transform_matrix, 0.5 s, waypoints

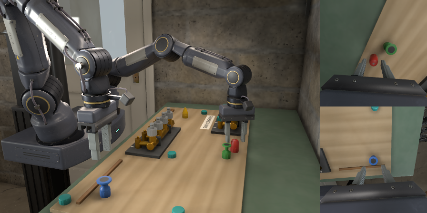R 348 -337 145, 0 0 -100, 1 -100 0, 46. L 652 41 62, 0 0 -100, -93 -37 0, 43. Base. Camera 715 -909 447, -32 91 -27, 94 33 -3
right matrix: 1.000 0.009 0.002 0.348 0.009 -1.000 0.002 -0.337 0.002 -0.002 -1.000 0.145; gripper: 0.046
left matrix: 0.369 -0.929 -0.001 0.652 -0.929 -0.369 0.004 0.041 -0.004 0.000 -1.000 0.062; gripper: 0.043
base: 0.000 0.000 0.000

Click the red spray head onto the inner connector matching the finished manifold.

left matrix: 0.370 -0.929 -0.001 0.653 -0.929 -0.370 0.004 0.041 -0.004 -0.001 -1.000 0.034
